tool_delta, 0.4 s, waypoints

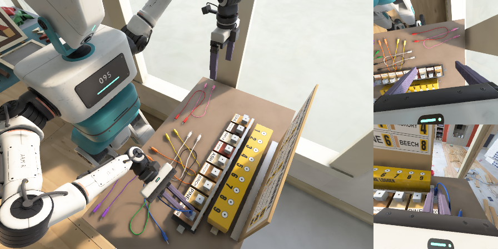R -25 702 159, 69 50 -53, -61 0 -79, 12. L 118 494 654, 0 100 0, 54 0 84, 128. Base. Camera 788, -3 80 60, 100 4 0

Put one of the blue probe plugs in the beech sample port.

R491501506500498500488 L499500500500500500500 B500500500
